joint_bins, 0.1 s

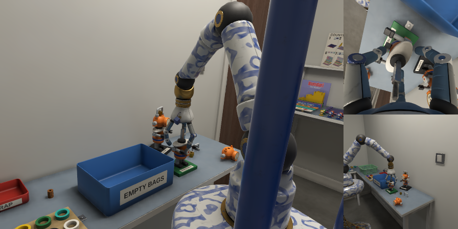R joints 11 32 5 101 -4 47 -22, 527 -59 918, 0 0 -100, 95 31 0, 71, tips 0 -44 147, 38 22 147, -38 22 147. Torso joints 538. Base. Camera -282 422 1305, 85 -45 -28, -46 -89 6

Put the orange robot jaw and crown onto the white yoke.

128 126 128 127 128 131 128 130 128 128 128 128 128 128 128 128 128 128 128 128 128
